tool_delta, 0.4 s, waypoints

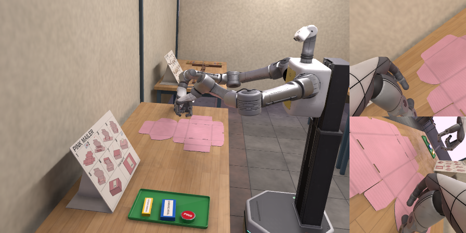R 41 709 1994, -33 94 0, 4 1 -100, 10, tips 17 32 122, 18 70 124, 6 47 80, -11 44 71. L 65 618 1624, 0 100 0, 99 0 -14, 11, tips 17 -32 122, 18 -70 124, 7 -47 80, -11 -43 71. Base. Camera 784, 1 36 93, 100 -3 0

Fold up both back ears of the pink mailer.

R540495466474536525501t500501500i500500500m500500500r500500500 L500500500500500500501t500500500i500500500m500500500r500500500
